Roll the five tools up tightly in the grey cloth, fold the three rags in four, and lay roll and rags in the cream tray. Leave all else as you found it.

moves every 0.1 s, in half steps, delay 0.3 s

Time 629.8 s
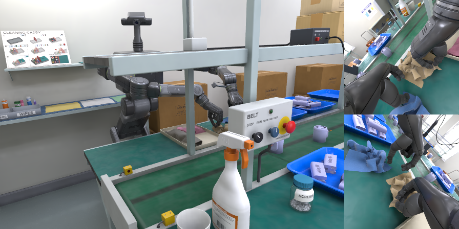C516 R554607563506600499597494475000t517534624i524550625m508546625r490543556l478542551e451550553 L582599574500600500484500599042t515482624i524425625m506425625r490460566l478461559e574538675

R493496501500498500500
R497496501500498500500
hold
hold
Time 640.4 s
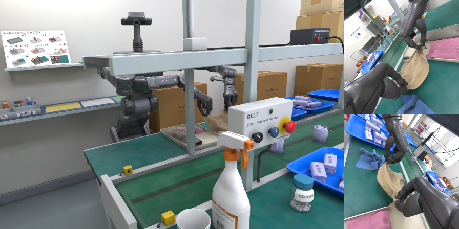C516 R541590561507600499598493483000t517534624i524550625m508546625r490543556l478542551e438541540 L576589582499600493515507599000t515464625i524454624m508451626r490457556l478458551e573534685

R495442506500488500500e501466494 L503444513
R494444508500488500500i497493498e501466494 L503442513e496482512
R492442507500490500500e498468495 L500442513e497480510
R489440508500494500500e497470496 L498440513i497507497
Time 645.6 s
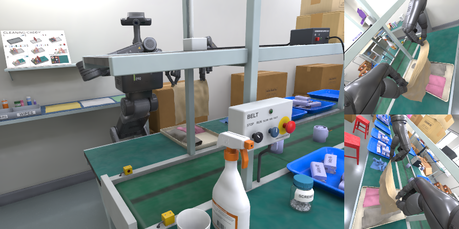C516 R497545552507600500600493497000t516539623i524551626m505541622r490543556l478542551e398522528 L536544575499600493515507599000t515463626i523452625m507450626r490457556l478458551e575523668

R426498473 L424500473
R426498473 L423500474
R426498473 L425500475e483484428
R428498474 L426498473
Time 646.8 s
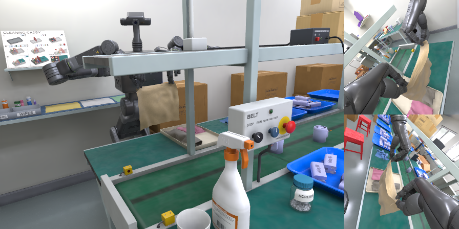C516 R453545535507600500600493497000t516539623i524551626m505541622r490543556l478542551e354525540 L492544558499600493515507599000t515463626i523452625m507450626r490457556l478458551e563516625

R429496477 L427500476
R431496476 L428500474e441482443
R430498478 L429498477
R432502483 L429502484
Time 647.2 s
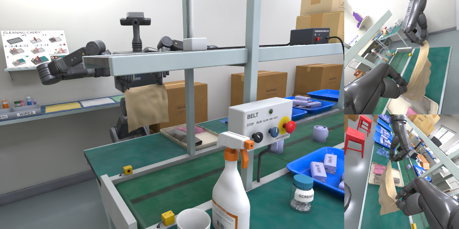C516 R439545529507600500600493497000t516539623i524551626m505541622r490543556l478542551e342525549 L478544553499600493515507599000t515463626i523452625m507450626r490457556l478458551e553514612

R435506491 L432506492
R443508502 L443510502
R452510511 L454510510
R459512519 L459514519
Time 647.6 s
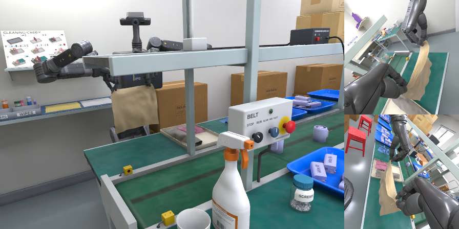C516 R425546525507600500600493497000t516539623i524551626m505541622r490543556l478542551e334524558 L464545549499600493515507599000t515463626i523452625m507450626r490457556l478458551e542511602

R463516524 L460516527
R461518527 L460518529
R460518529 L463520528
R463518528 L463522528
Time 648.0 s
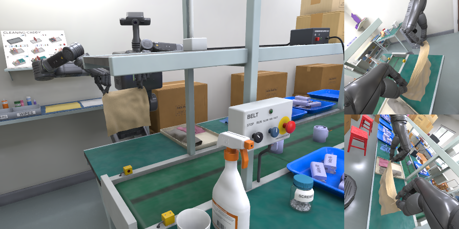C516 R416549528507600500600493497000t516539623i524551626m505541622r490543556l478542551e327522568 L454548551499600493515507599000t515463626i523452625m507450626r490457556l478458551e536512598

R467520526 L466522527e470500485
R471524521e483496547 L470524523e471490490
R475528519 L477526519e476492490
R484532514 L484530514e482504491
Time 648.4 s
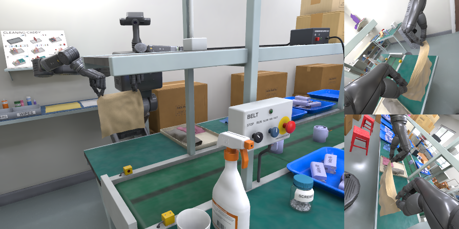C516 R408553533507600500600493497000t516539623i524551626m505541622r490543556l478542551e322519579 L447553557499600493515507599000t515463626i523452625m507450626r490457556l478458551e530513595

R488532510 L490534511e484512492
R495536504 L495536506
R498540504 L498540504
R502542501 L502540501
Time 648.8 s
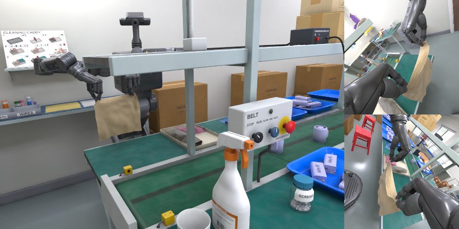C516 R404559536507600500600493497000t516539623i524551626m505541622r490543556l478542551e320518585 L442559559499600493515507599000t515463626i523452625m507450626r490457556l478458551e527513593

R502540501 L502540501
R502532501 L502534501
R502524501 L502524501
L504512502
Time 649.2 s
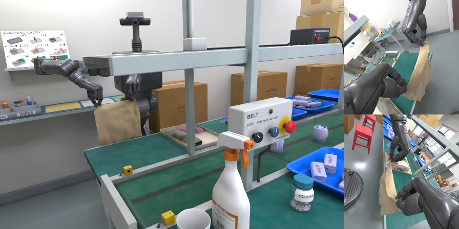C516 R403568536507600500600493497000t516539623i524551626m505541622r490543556l478542551e320518586 L442567560499600493515507599000t515463626i523452625m507450626r490457556l478458551e526517592

R502502501
hold
hold
hold
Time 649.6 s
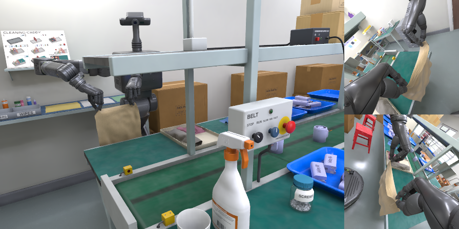C516 R403571536507600500600493497000t516539623i524551626m505541622r490543556l478542551e320518586 L442571560499600493515507599000t515463626i523452625m507450626r490457556l478458551e526520592

hold
R504498500 L504498500
L507498499
R504498500
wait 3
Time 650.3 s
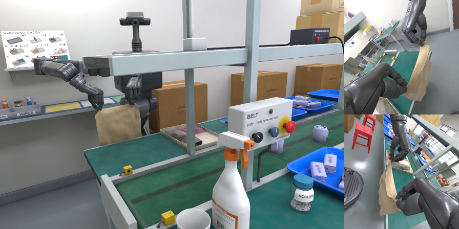C516 R404571536507600500600493497000t516539623i524551626m505541622r490543556l478542551e320518585 L443570559499600493515507599000t515463626i523452625m507450626r490457556l478458551e527520592

hold
hold
R503498499 L502500501
R505502494 L505502494
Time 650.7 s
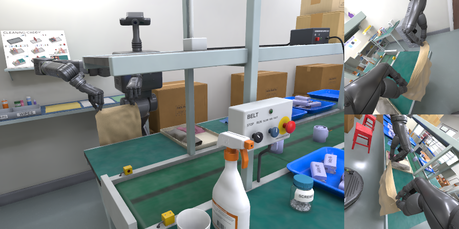C516 R404571536507600500600493497000t516539623i524551626m505541622r490543556l478542551e320518585 L443571559499600493515507599000t515463626i523452625m507450626r490457556l478458551e527520592

R510506485 L512506486
R517510475 L519510476
R524514467 L523514469
R524514463 L525516464
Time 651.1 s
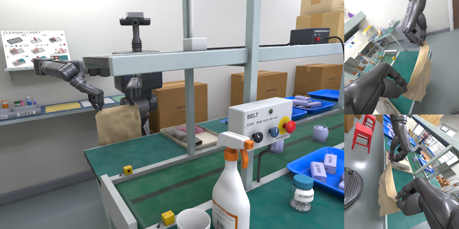C516 R405572535507600500600493497000t516539623i524551626m505541622r490543556l478542551e320518583 L443571558499600493515507599000t515463626i523452625m507450626r490457556l478458551e528520592

R523516464 L524516463e511506505
R523514464 L524516463e511504505
R523516464 L524516465
R523516464 L524516465
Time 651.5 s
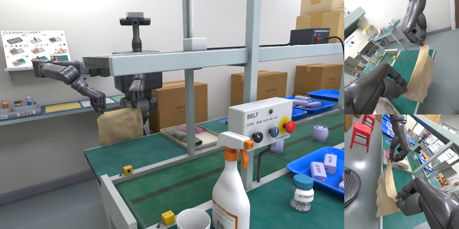C516 R409575528507600500600493497000t516539623i524551626m505541622r490543556l478542551e323521575 L448575551499600493515507599000t515463626i523452625m507450626r490457556l478458551e531522594

R524516463 L523516464
R524516461 L526518462
R526518462 L526518462
R525518464 L526518462
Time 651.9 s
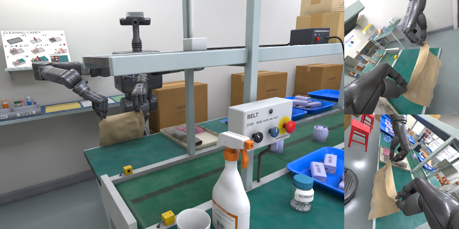C516 R413579520507600500600493497000t516539623i524551626m505541622r490543556l478542551e328523567 L452578544499600493515507599000t515463626i523452625m507450626r490457556l478458551e533524595

R524518463 L524520463e502508501
R524518463 L524520463
R524518461 L524518463
R524518461 L525518464
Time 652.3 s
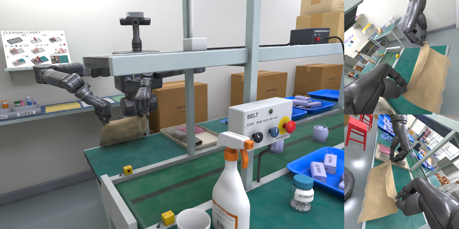C516 R418583512507600500600493497000t516539623i524551626m505541622r490543556l478542551e333527559 L457582536499600494515507599000t515463626i523452625m507450626r490457556l478458551e534527596

R524518463 L526518462
R524516463 L526518462
R524516463 L525516464
R524514463 L524514463e493504496
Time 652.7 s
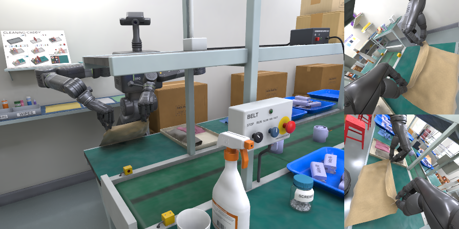C516 R423587504507600500600493497000t516539623i524551626m505541622r490543556l478542551e339531553 L462587527499600494515507599000t515463626i523452625m507450626r490457556l478458551e534529596

R523512464e532508473 L523512464
R523510464 L523510464
R523510464 L524510465
R525510464 L524510465
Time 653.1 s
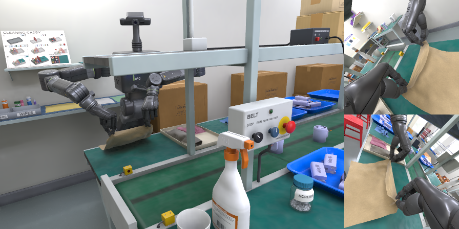C516 R428591496507600500600493497000t516539623i524551626m505541622r490543556l478542551e346534547 L467590519499600494515507599000t515463626i523452625m507450626r490457556l478458551e533531596

R524510463 L525510464
R524508463 L524510463
R522508466 L523508464
R519506472 L518506473
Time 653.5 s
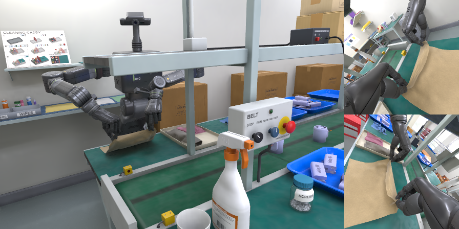C516 R433593488507600500600493497000t516539623i524551626m505541622r490543556l478542551e353536542 L472593512499600494515507599000t515463626i523452625m507450626r490457556l478458551e531533595

R513504480 L514504480
R507500490 L509502491
R503498499
hold
